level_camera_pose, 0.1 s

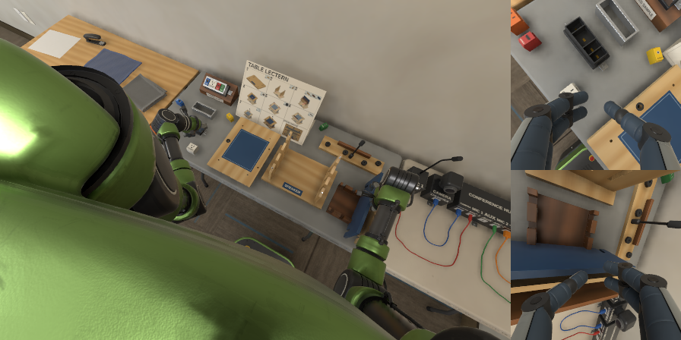R 466 827 263, 24 88 42, 17 -46 87, 21, tips 0 -19 146, 12 18 147, -12 18 146. L -277 861 586, -6 93 35, 95 -5 29, 21, tips 0 20 145, 12 -18 147, -12 -18 147. Base. Camera 1765, 0 91 41, 100 0 0
R616707316524588542517454587021t500500500i500500500m500500500 L431715396494593535595495529021t500500500i500500500m500500500 B500500500

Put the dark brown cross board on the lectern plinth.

R621707312524588542493459591020m500499500
